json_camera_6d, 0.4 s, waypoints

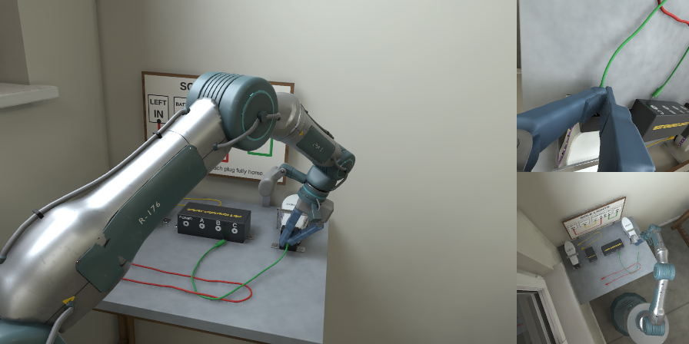R 71 177 948, -41 83 39, -89 -46 4, 0. Base. Camera 521, 6 -94 -34
{"arm": {"position": [0.071, 0.177, 0.948], "rotation": [-0.207, 0.327, -0.922, -0.889, -0.456, 0.038], "gripper": 0.000}, "base": [0.000, 0.000, 0.000]}

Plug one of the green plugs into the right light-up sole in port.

{"arm": {"position": [0.071, 0.177, 0.948], "rotation": [-0.207, 0.326, -0.923, -0.889, -0.457, 0.038], "gripper": 0.000}, "base": [0.000, 0.000, -0.001]}
